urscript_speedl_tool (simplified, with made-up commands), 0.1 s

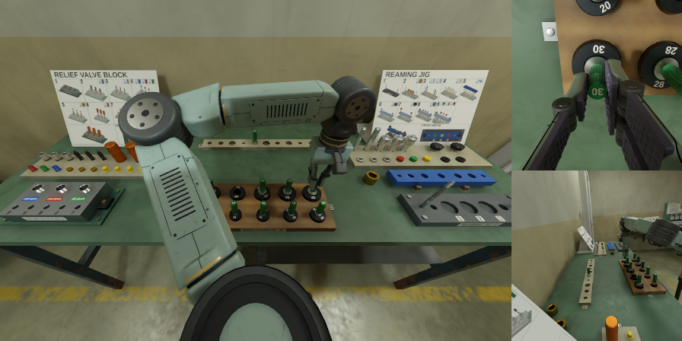R 181 388 331, 0 100 0, -100 0 0, 15. Base. Head 0 46. Camera 476, 0 72 69, 100 0 0

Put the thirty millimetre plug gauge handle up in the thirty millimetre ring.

speedl(in_tool([-0.001, -0.001, 0.012, 0.00, 0.00, 0.00]), a=5)
rq_move(192)
set_base([0.000, 0.000, 0.00])
set_head([0.00, 0.00])
